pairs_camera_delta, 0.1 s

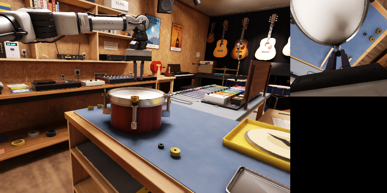R -31 -89 709, -4 97 24, -100 -4 -1, 15. Base. Camera 263, 5 -97 -24

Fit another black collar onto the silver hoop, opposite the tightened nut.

position x=+0 y=+7 z=+1 grip=-15 | base forward=+0 left=+0 turn_left=+0.0
